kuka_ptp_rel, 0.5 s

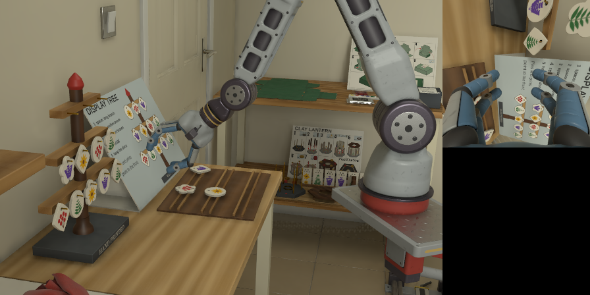R joints 25 22 134 12 -24 -8, 797 -259 148, 63 -39 -67, 59 -32 74, 55, tips 19 -36 147, 18 35 146, -18 35 147, -18 -36 147. Torso joints 385. Base. Camera 1152 1109 614, -33 -89 -30, -94 34 2

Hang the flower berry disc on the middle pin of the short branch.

PTP_REL {A1 8.01, A2 2.58, A3 -9.95, A4 -3.25, A5 27.90, A6 -4.32}
GRIP(55.5)
